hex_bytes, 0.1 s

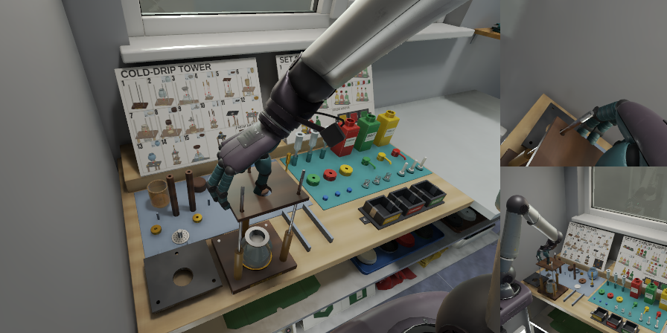R 3 350 349, -3 100 2, -91 -2 -42, 49, tips 15 14 124, 24 78 125, 6 78 125, -10 41 58, -21 38 54. Base. Camera 1383, 4 63 78, 100 -6 0

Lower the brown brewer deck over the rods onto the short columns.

8027FE8A5800800800A49800800800800800800800800800800800800800800800800800800
